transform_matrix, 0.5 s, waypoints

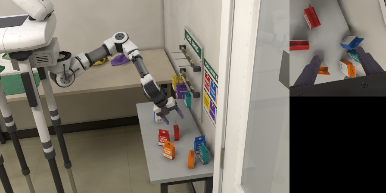R 786 -186 197, 49 2 -87, 85 -25 47, 74. Base. Camera 506 -1520 1093, 9 87 -48, 99 -14 -7
matrix: 0.207 0.849 0.486 0.786 0.968 -0.249 0.023 -0.186 0.141 0.465 -0.874 0.197; gripper: 0.074
base: 0.000 0.000 0.000

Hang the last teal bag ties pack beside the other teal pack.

matrix: 0.788 0.418 0.452 0.850 0.450 -0.892 0.040 -0.279 0.420 0.172 -0.891 0.149
